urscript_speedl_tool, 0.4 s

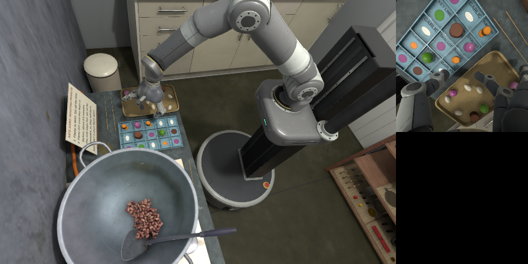R -79 881 592, -9 99 -11, -85 -2 52, 57, tips 0 -41 176, 30 123 158, 0 39 178, -30 123 158. Base. Camera 950, 16 86 49, 98 -18 0

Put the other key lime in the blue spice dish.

speedl(in_tool([-0.201, 0.123, -0.024, 0.00, -0.19, -0.01]), a=5)
rq_move(158)
set_thumb([0.000, 0.000, 0.000])
set_index([0.000, 0.000, 0.000])
set_middle([0.000, 0.000, 0.000])
set_ring([0.000, 0.002, -0.004])
set_base([0.000, 0.000, 0.000])
